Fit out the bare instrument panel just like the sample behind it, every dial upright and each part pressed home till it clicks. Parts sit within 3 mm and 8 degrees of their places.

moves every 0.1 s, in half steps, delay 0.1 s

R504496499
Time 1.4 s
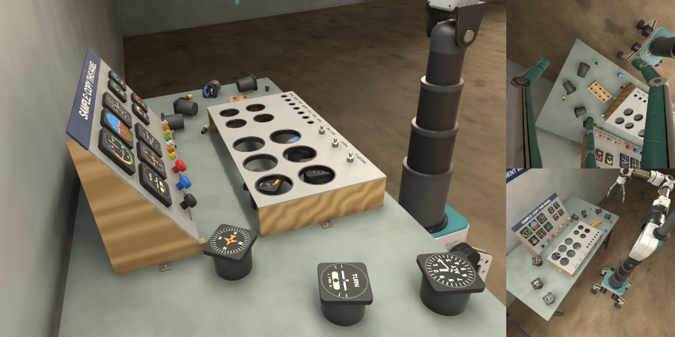C532 R497560641500600500531500405175t500404700i583548700m417548700e580502680

B499499502
B495496508
B489492517
B484487526
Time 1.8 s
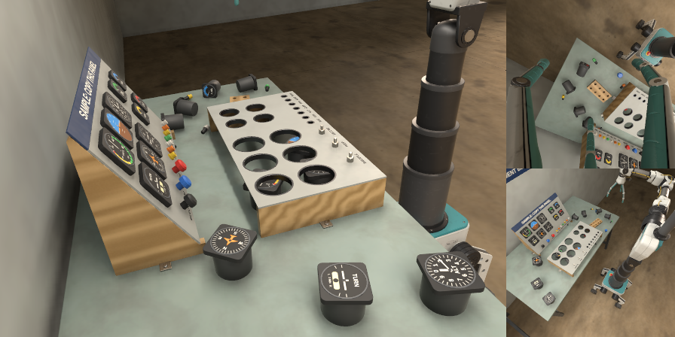C532 R496560639500600500534500406175t500404700i583548700m417548700e578502680

B479483534
R501500502 B474479542
B470475550
B466472557
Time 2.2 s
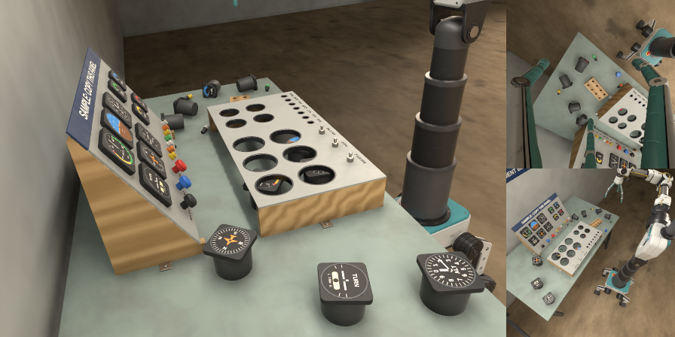C532 R493560634500600500545500411175t500404700i583548700m417548700e569502684

B462469563
B459466568
B457463573
B455461577
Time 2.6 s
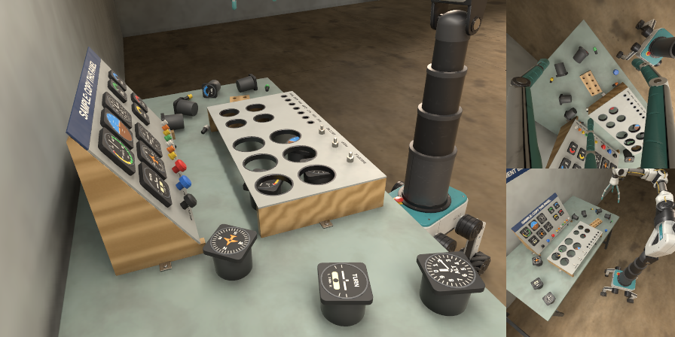C532 R489560623500600500562500421175t500404700i583548700m417548700e554502687

B453459580
B452458583
B451457584
B450457584
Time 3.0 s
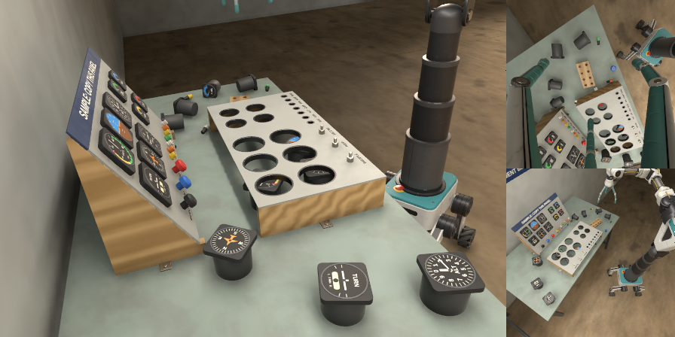C532 R487560609500600500579500439175t500404700i583548700m417548700e534502686

B451457583
B452458582
B453459580
B455461577
